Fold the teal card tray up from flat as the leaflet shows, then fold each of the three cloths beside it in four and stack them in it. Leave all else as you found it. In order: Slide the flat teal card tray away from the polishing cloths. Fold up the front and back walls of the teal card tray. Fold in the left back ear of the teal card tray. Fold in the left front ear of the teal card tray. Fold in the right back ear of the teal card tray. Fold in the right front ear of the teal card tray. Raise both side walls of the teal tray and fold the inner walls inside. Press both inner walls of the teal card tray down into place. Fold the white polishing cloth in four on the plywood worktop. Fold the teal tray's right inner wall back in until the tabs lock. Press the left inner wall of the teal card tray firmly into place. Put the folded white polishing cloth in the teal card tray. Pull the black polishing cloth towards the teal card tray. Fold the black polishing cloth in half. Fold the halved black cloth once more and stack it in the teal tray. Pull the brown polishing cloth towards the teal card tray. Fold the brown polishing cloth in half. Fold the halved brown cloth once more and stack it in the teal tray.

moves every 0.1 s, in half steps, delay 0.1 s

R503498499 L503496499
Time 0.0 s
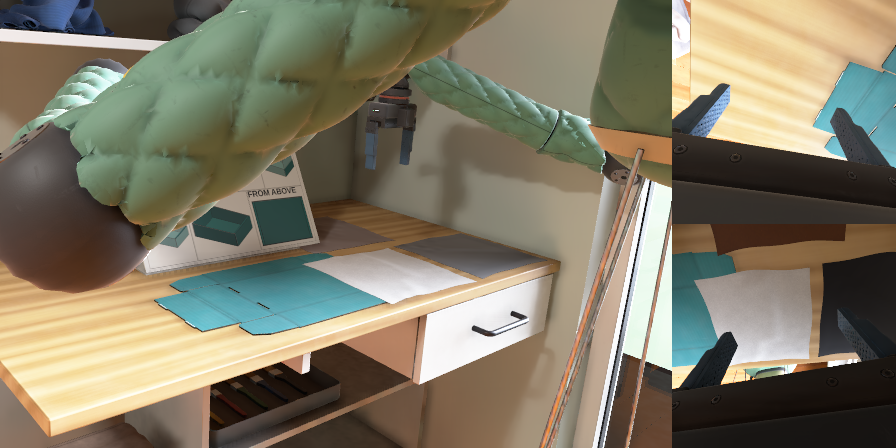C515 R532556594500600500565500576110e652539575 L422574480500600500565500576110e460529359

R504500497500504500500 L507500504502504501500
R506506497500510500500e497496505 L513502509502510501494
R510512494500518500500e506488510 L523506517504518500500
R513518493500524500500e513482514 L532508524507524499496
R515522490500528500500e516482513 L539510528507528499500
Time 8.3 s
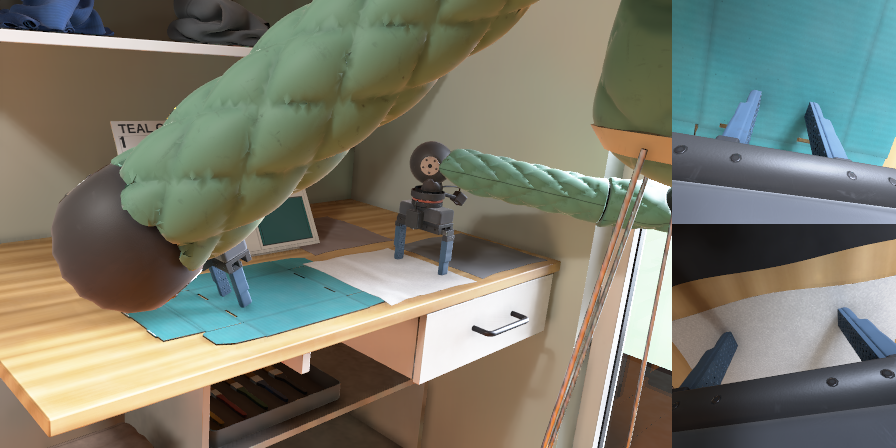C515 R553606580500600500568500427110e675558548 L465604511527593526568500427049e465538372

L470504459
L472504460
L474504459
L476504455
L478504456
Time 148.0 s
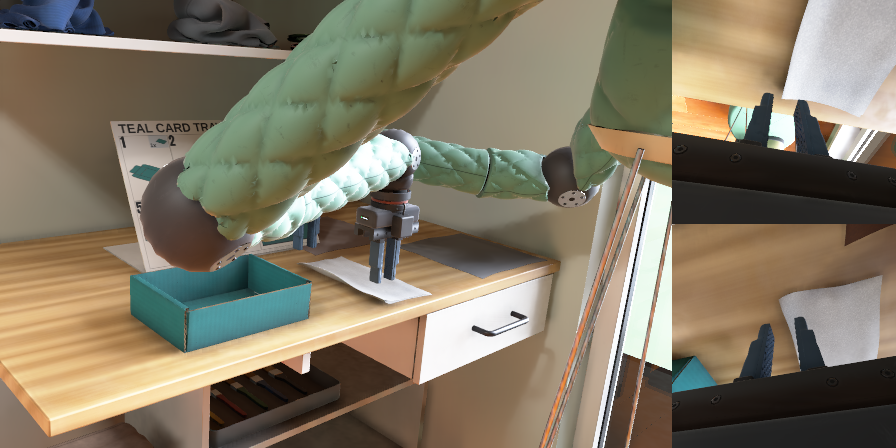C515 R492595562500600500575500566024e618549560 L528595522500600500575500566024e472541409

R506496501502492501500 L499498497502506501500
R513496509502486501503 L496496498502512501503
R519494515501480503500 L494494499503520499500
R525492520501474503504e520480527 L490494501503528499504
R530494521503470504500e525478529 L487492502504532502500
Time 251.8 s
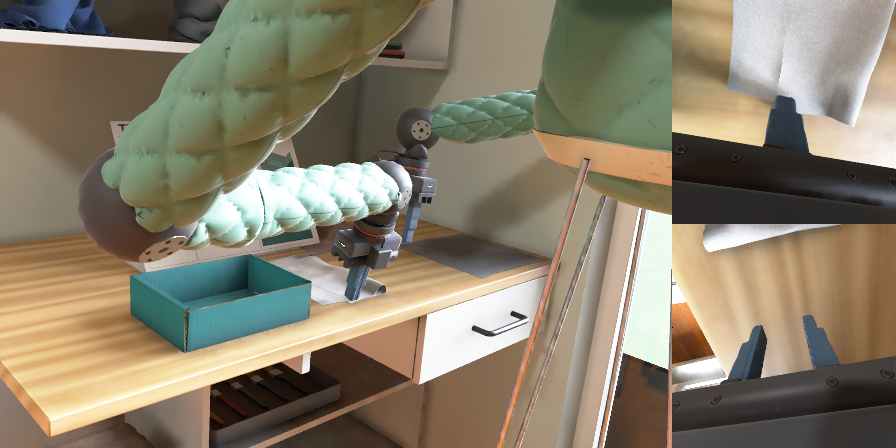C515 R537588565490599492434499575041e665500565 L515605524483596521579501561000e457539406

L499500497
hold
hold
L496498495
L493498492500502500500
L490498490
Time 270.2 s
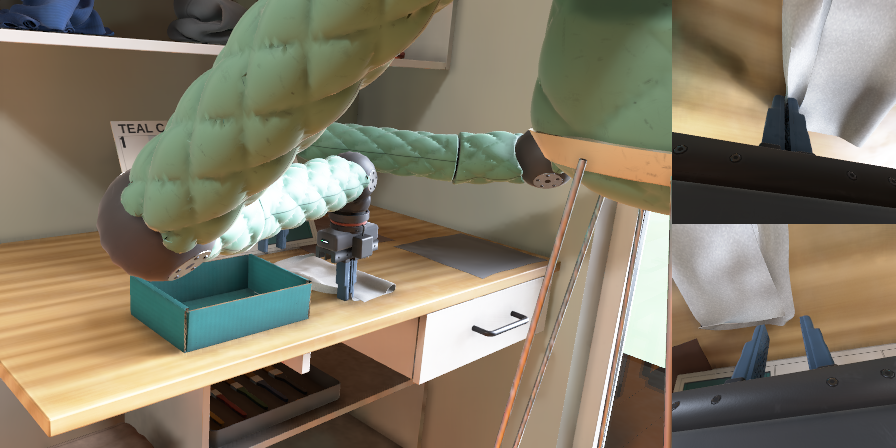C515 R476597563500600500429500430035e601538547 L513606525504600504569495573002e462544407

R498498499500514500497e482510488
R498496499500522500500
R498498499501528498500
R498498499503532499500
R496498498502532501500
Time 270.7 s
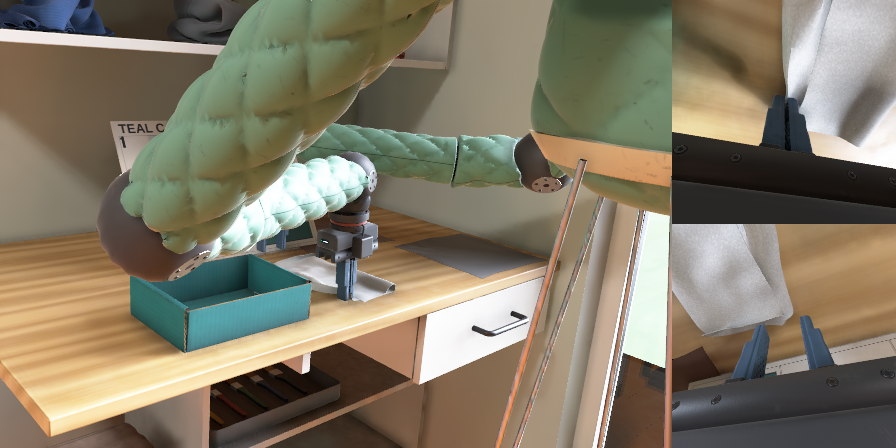C515 R475597563500600499419500441035e601540545 L513606525504600504569495573002e462544407

R496496498500534500500
R498496499500534500494
R498498499500534500500
R499500497500536500500
R498498499502536501500
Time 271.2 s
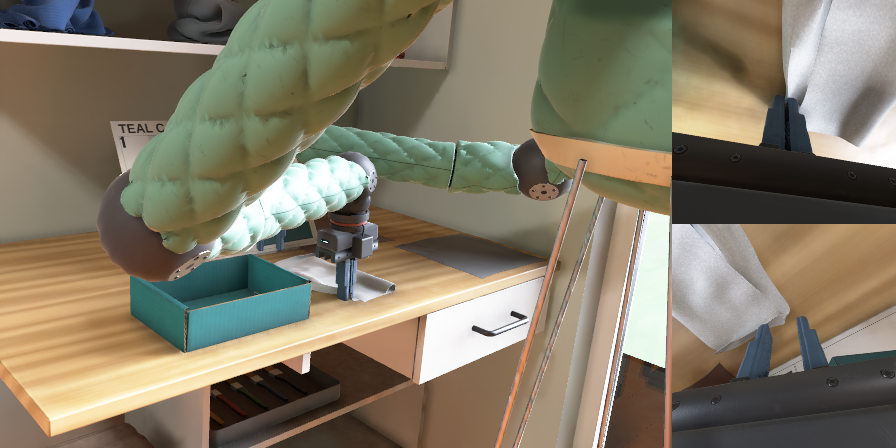C515 R475598563500600500405500469028e599543541 L513606525504600504569495573002e462544407

R498500499503534499497
R499500497501534498500
R499500497500534500500
R499500497500536500500
R499502497500536500497
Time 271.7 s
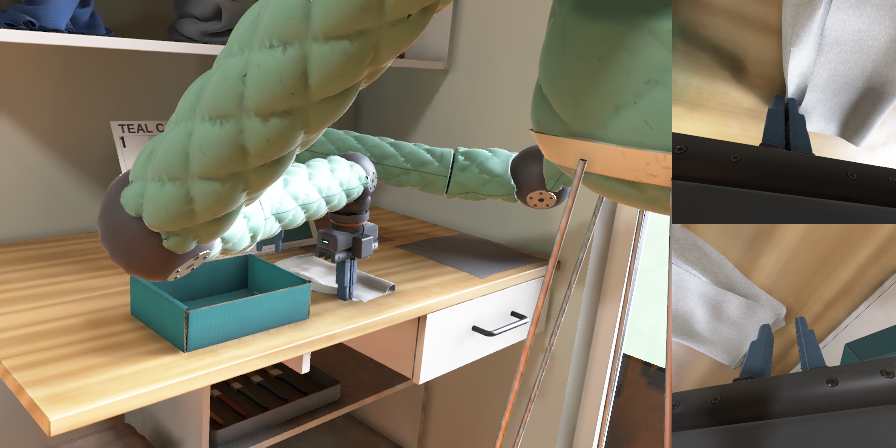C515 R474598564500600500400500501025e598546538 L513606525504600504569495573002e462544407

R499502497502534501500e481516476
R501504498502532501500
R501510498500522500500
R501518498
R501520498500502500500
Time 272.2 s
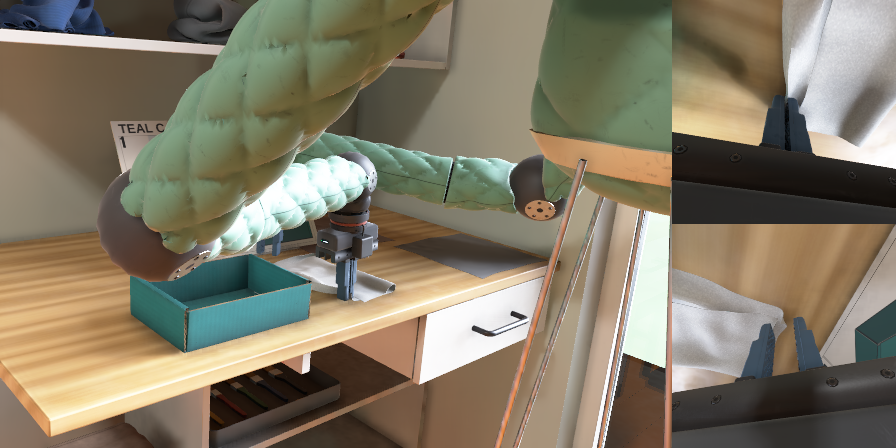C515 R474601564500600500405500530022e597550532 L513606525504600504569495573002e462544407

R499516497
R499510497
R501506498
R501502498
hold
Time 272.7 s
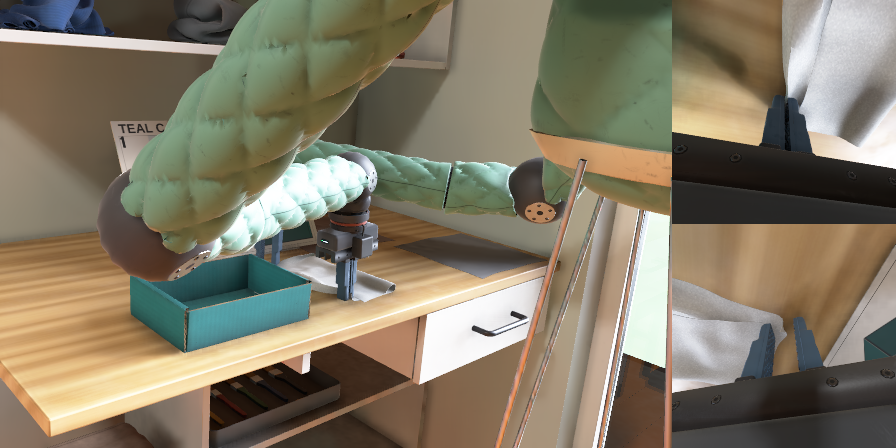C515 R474605564500600500405500530022e597551532 L513606525504600504569495573002e462544407

hold
hold
R501496498500500500493
hold
hold
hold
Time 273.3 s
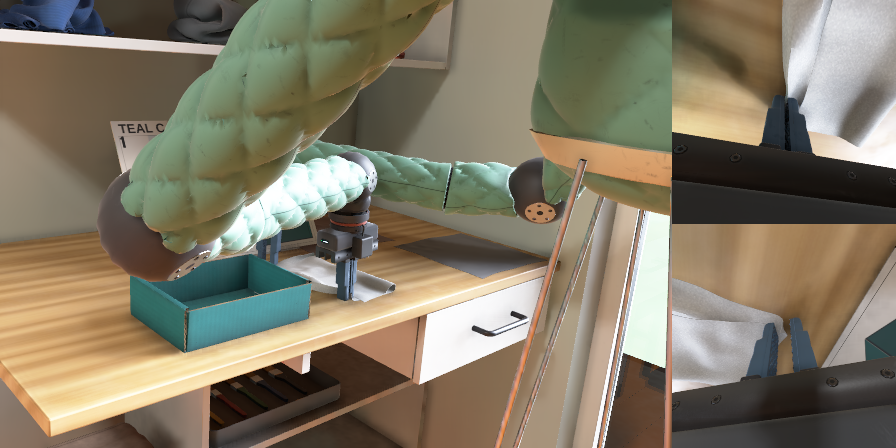C515 R474605564500600500405500530015e597551532 L513606525504600504569495573002e462544407

R500496496503500499494
hold
R501496498500500500500
hold
R501498498500500500492
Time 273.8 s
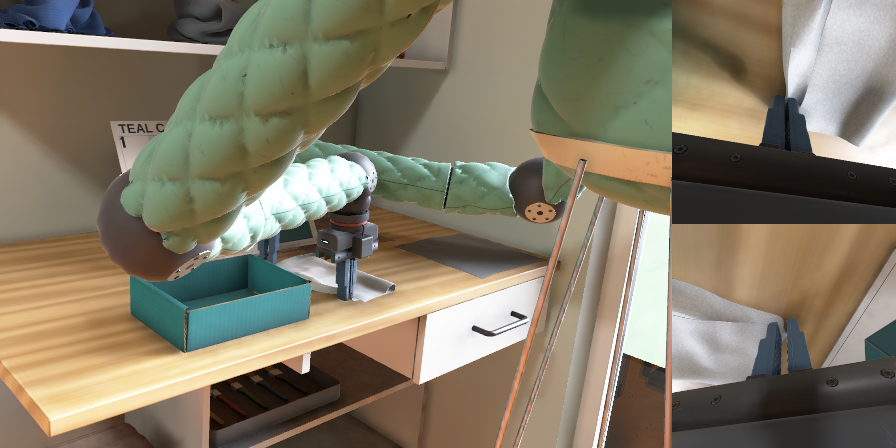C515 R474605564500600500405500530008e597551532 L513606525504600504569495573002e462544407

hold
hold
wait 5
R501488498500492500500 L501494498499502502500
R503480499500484500500 L503486499
R504470500500476500500 L504478500496502503500e496486520
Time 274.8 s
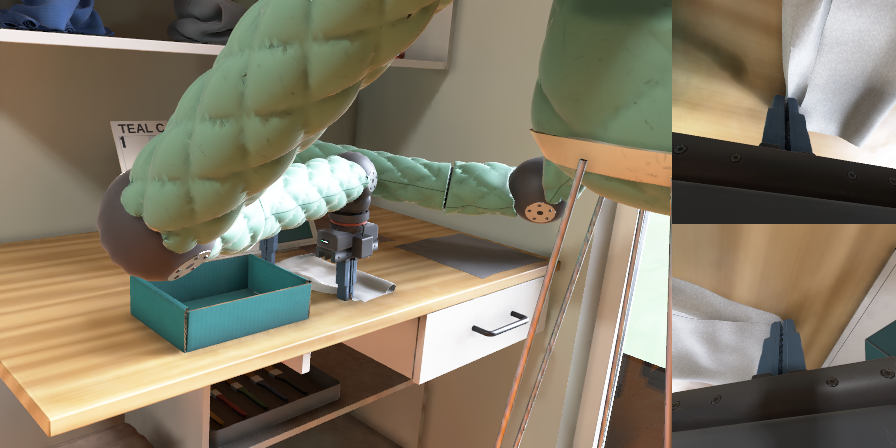C515 R474605564501600500404500528001e597551532 L513606525503600503569495572002e462544407

R505464498500470500500 L507472499496504503500e497484523
R508460502499468502500 L508470502e499486522
R509460505499466502500 L509470500499502502500
R508462502500466500500 L508472502498502504500
R510462503500468500500 L508472502496502503500
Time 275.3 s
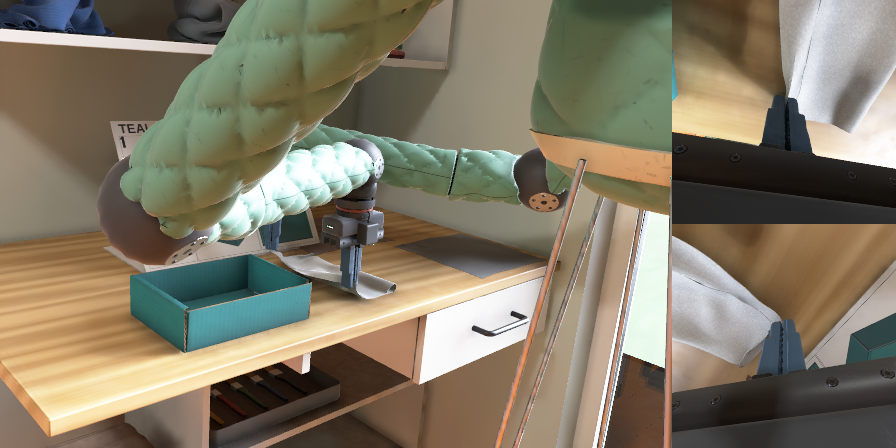C515 R476596565500600500400500502001e600546538 L514600526501600501571498571002e461541410

R512464504500468500500 L510472503497502501500
R512466504500466500500 L510472503
R512466507500466500500 L512472504
R513464505500466500500 L512472504500502500500
R517462507500468500500 L513470505
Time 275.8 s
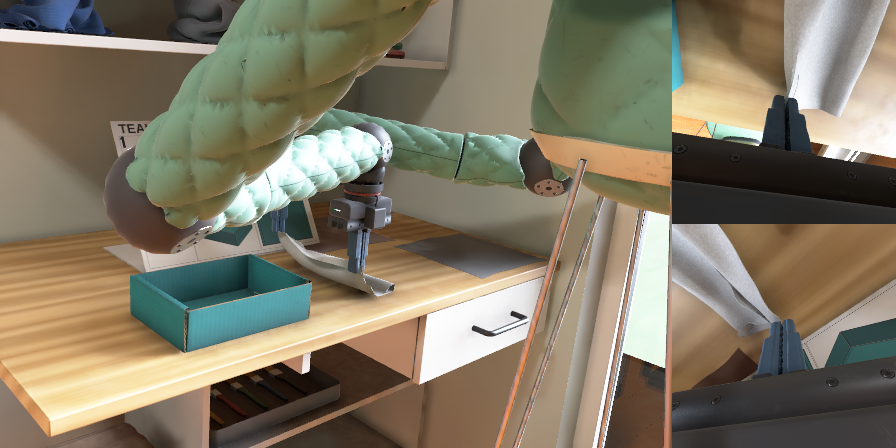C515 R478588566500600500404500471001e603540545 L517593527500600500572500570002e461539414

R517460507500468500500 L515468506
R519454510500470500500 L519462508500502500500
R521452511500474500500 L519460508
R523450512500478500500 L518456510
R523450512500484500500e506482515 L518454510500502500500e502480530
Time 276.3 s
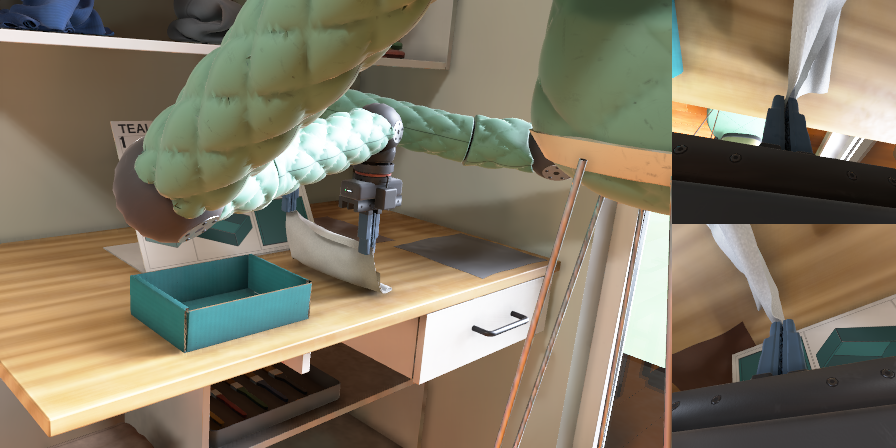C515 R484576570500600500417500444001e609532553 L521584530500600499573500569002e462536419

R522450514500488500500 L521450511
R523452512500490500500 L520452509500504500500
R523450512500490500500 L520452509
R522450514500492500500 L519450510
R520450513500494500500 L520448509500502500500
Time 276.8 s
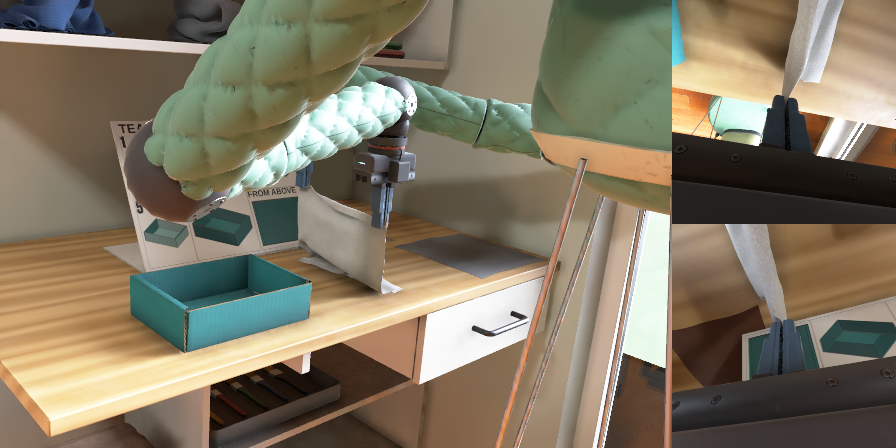C515 R489565574499600500423500436001e614528556 L526573533500600500574500567002e463533425

R518448510 L517448507
R517446507e499468522 L513448505e503476529
R513446505e502454530 L513446505e489458533
R512446504e501458528 L513444505e478442536
R512444504e499456527 L512444504e474434536
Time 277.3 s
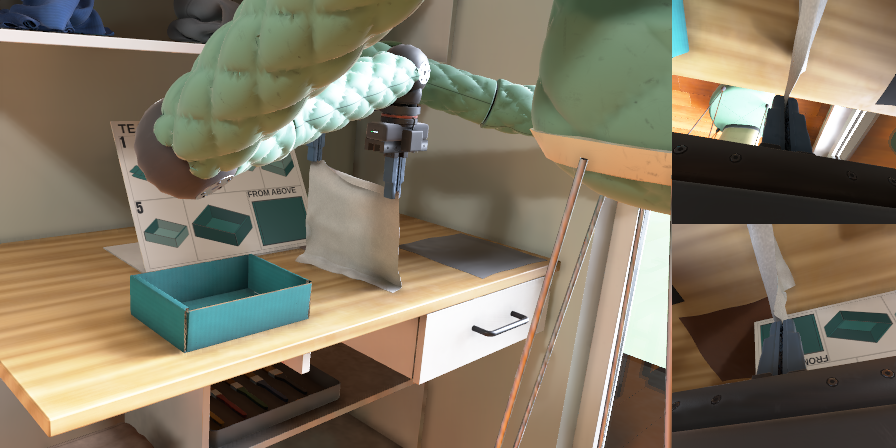C515 R494552577499600500425500434001e618520562 L530559536500600500575500566002e463526432

R511444501e499452527 L511444501e474430536
R509444500e497460523 L509446500e478432532
R504450500500500500500e491470516 L505456498e481444526
R500444504e494468515 L504468497e488458518
R496446507 L503482495e496476512
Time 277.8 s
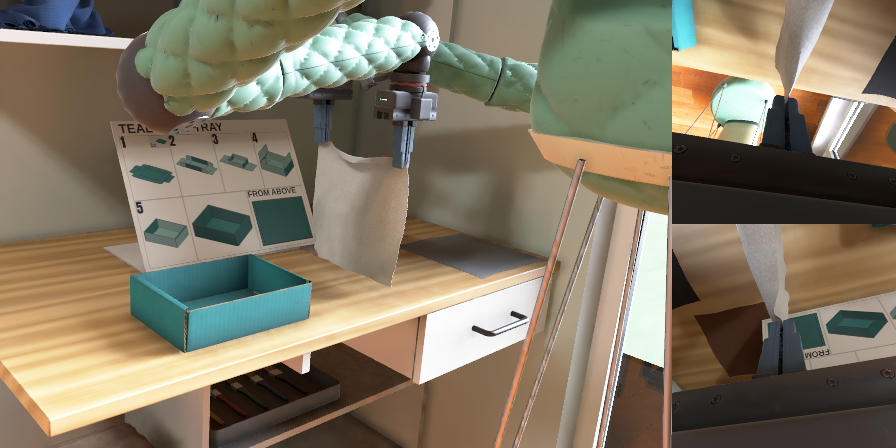C515 R497544577503600498426501433001e620510568 L533547537500600499575500566002e455509439

hold
hold
R487450511
hold
hold
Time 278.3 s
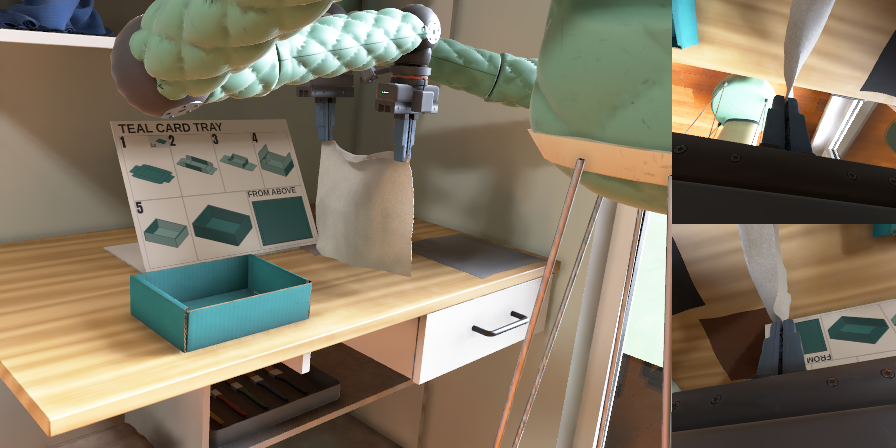C515 R498543576506600495426501433001e620509569 L533544537500600499575500566002e454506440

hold
hold
hold
hold
hold
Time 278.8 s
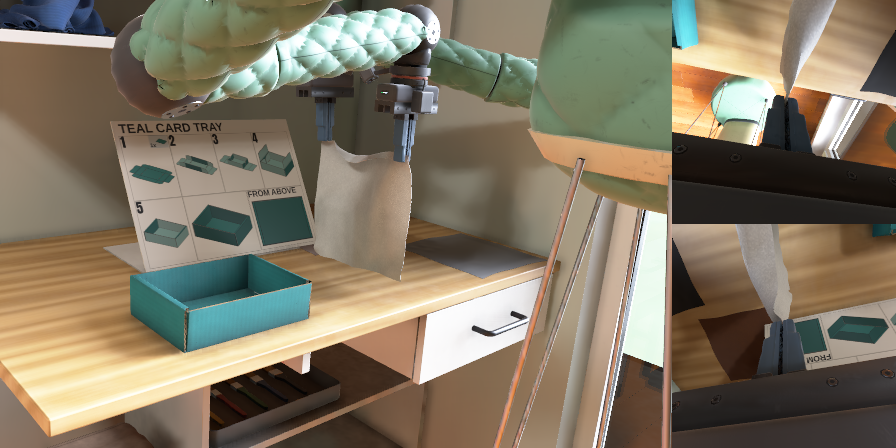C515 R498543576505600495426501433001e620509569 L533545537500600499575500566002e454506440

L502498496
hold
hold
L500498496
hold
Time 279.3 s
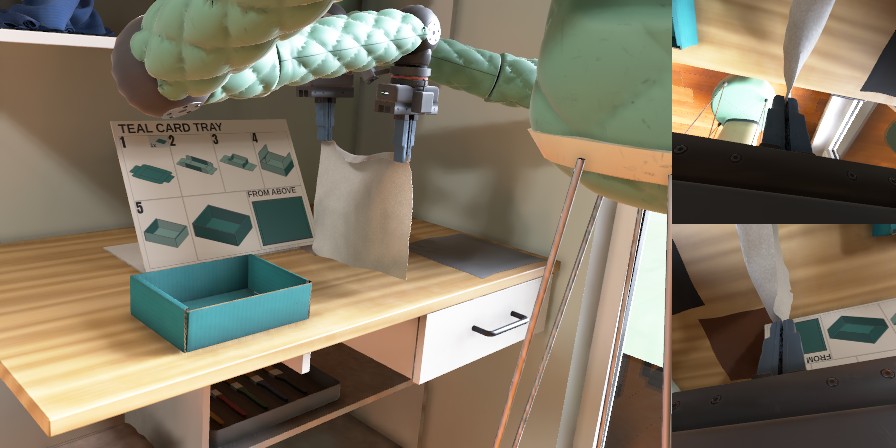C515 R498543576505600495426501433001e620509569 L533545537500600499575500566002e454506440

hold
hold
hold
hold
hold
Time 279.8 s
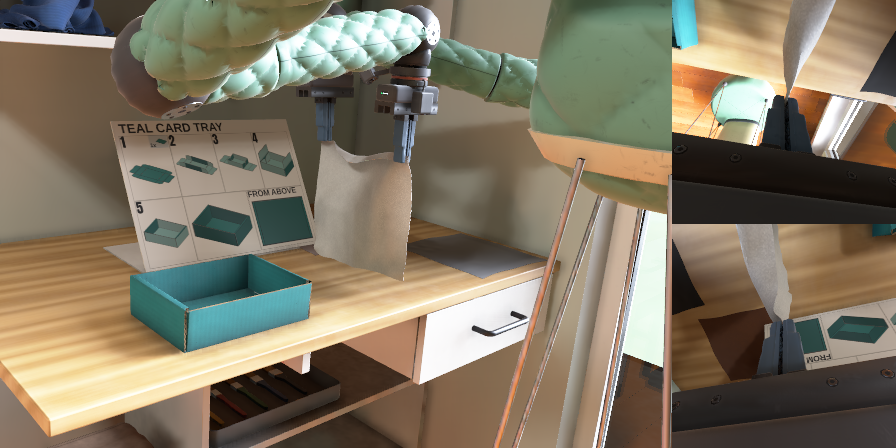C515 R498543576505600495426501433001e620509569 L533545537500600499575500566002e454506440

hold
hold
hold
R490462510 L504506493
R493472508 L507518492
R498490504 L508532489
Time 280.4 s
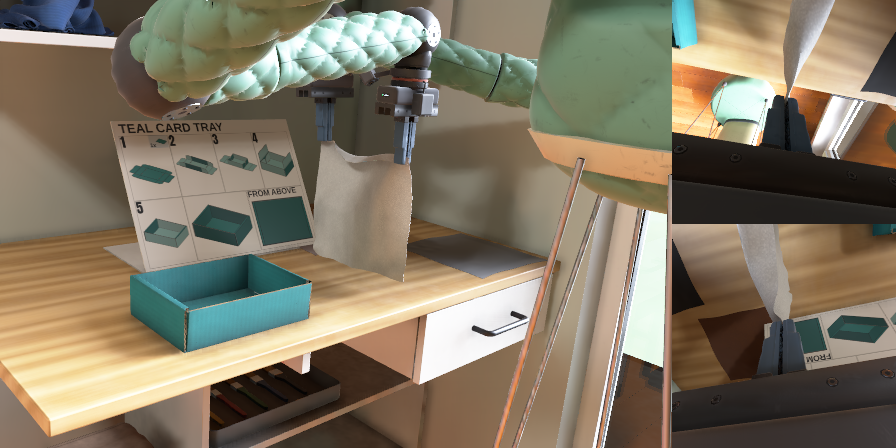C515 R498543576505600496426501433001e620509569 L533546537500600499575500566002e454507440

R503506499 L511538488
R505518496 L510532490
R506524494 L507520495
R501512498504500505500 L502510496
R499502497
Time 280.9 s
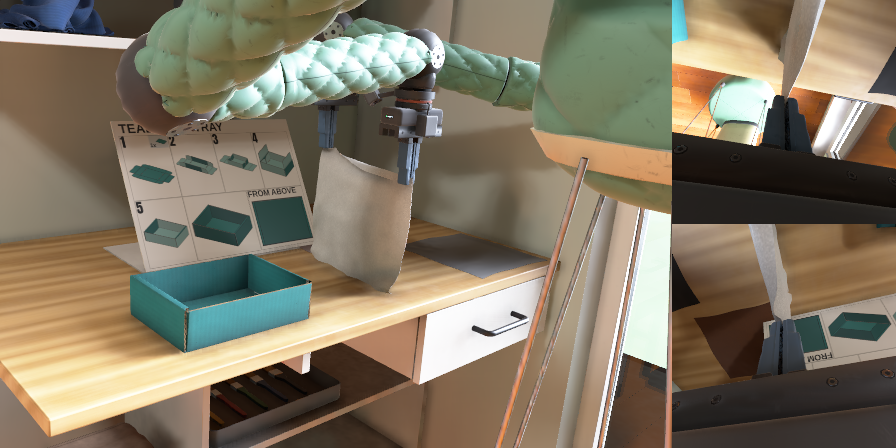C515 R499547576500600500425500434001e623510568 L536555535500600500575500566002e456511438

hold
hold
R499494497500500500500
hold
L502492496
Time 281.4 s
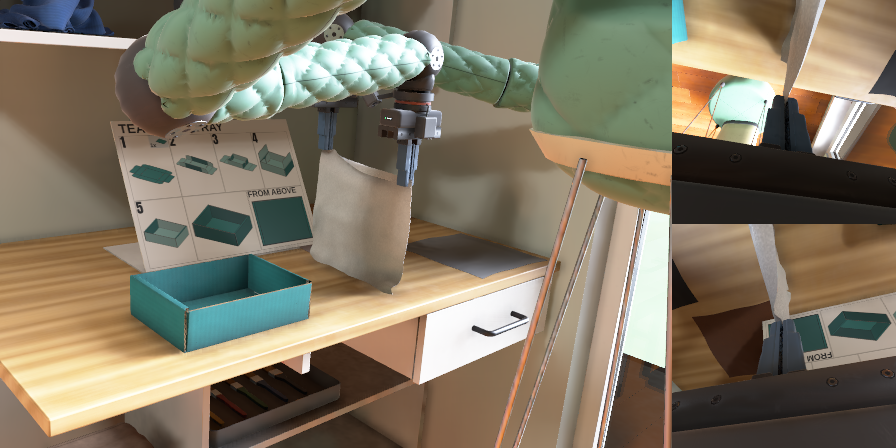C515 R499547576500600500425500434001e624510568 L535555535500600499575500566002e456512438

L502492496
hold
hold
hold
hold
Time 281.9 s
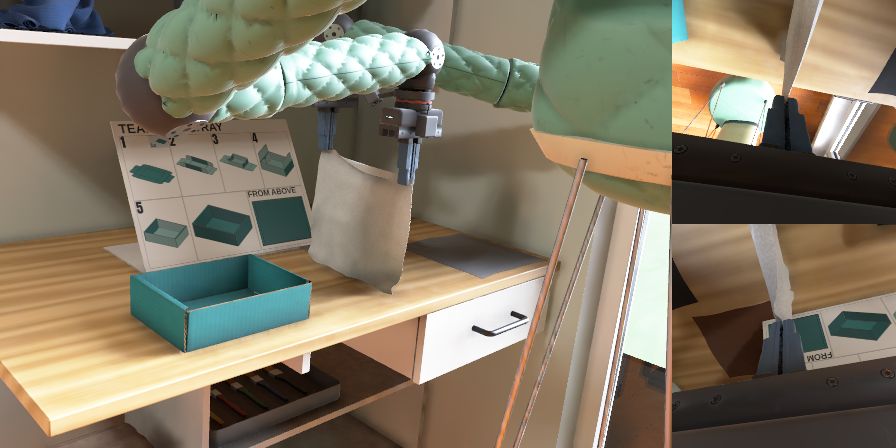C515 R499547576500600500425500434001e624510568 L535554535500600499575500566002e456512438

hold
hold
hold
hold
R508500502 L508500502
